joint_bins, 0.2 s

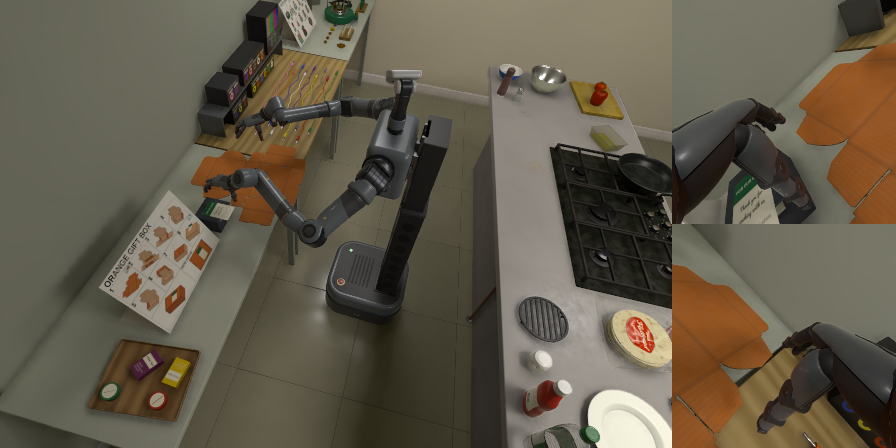R joints 51 42 -48 82 43 -48 28, 748 -133 948, 20 7 -98, 91 36 21, 96, tips 17 -13 122, 29 106 123, 6 107 125, -18 107 121. L joints 33 52 -33 98 36 -54 34, 698 257 954, 22 -2 -98, -96 15 -22, 96, tips 17 13 122, 29 -106 123, 6 -107 125, -18 -107 121. Torso joints 659. Base. Camera 5 1214 2161, 12 -61 -78, -96 -27 7

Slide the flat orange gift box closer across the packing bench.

122 123 125 121 121 138 128 255 128 128 128 128 128 128 128 128 128 128 128 128 124 123 122 121 125 140 119 255 128 128 128 128 128 128 128 128 128 128 128 128 128 128 128 128
